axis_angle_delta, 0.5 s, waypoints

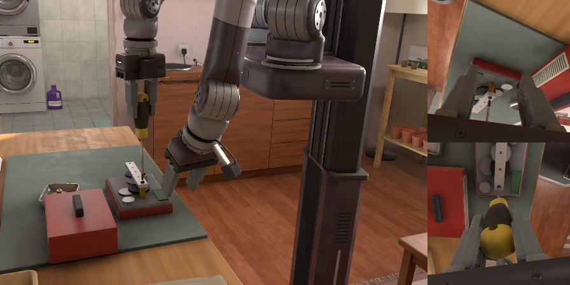R 388 192 1091, 0 -1 -100, -87 -50 1, 32. L 308 322 970, 25 -40 -88, 86 51 1, 50. Base. Camera 352 1134 1331, -13 -94 -31, -99 12 4

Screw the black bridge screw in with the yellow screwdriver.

right position: 0.0 0.0 -0.6; rotation: 0.00 0.01 1.00 34.0; gripper: 0.0
left position: 0.0 0.0 0.0
base: 0.0 0.0 0.0
